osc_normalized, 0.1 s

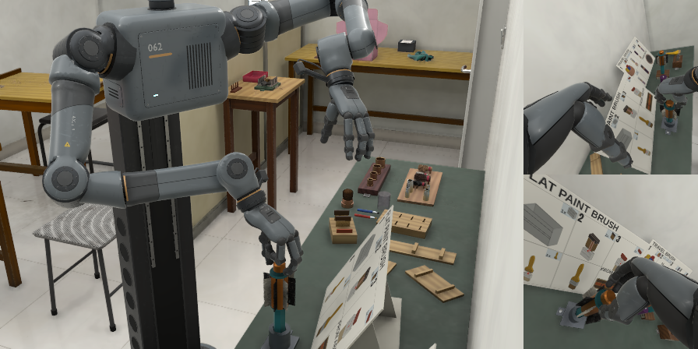R 508 -7 225, 0 0 -100, 97 26 0, 36, tips 17 21 124, 26 73 125, 6 73 124, -13 40 67. L 472 192 434, -3 -16 -99, -98 18 0, 96, tips 17 13 122, 29 -106 123, 6 -107 125, -18 -107 121. Base. Camera 1329 -671 885, -73 55 -39, 61 80 -1

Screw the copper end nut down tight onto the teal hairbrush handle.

[0.000, 0.000, 0.000, 0.002, -0.005, 0.319, 0.26, 0.000, 0.000, 0.000, 0.000, 0.000, 0.000, 0.000, 0.000, 0.000, 0.000, 0.000, 0.000, 0.000, 0.000, 0.000, 0.000, 0.000, 0.000, -1.00, 0.000, 0.000, 0.000, 0.000, 0.000, 0.000, 0.000, 0.000, 0.000, 0.000, 0.000, 0.000, 0.000, 0.000, 0.000]
